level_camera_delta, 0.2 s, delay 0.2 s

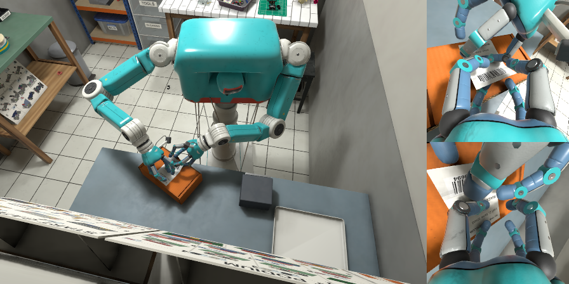R -199 875 418, 48 74 -47, -13 -47 -87, 40, tips 0 -27 123, 26 0 123, 0 27 123, -27 0 123. L -167 870 480, -84 47 -25, -53 -77 34, 37, tips 0 27 123, 27 0 123, 0 -24 122, -27 0 123. Base. Camera 1747, -1 84 55, 100 2 0

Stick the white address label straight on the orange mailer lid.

R499505499500500500506t500495502i500500500m500500500r498500501 L509506506501499499514t500499501i499500500m500485503r500500500 B500500500
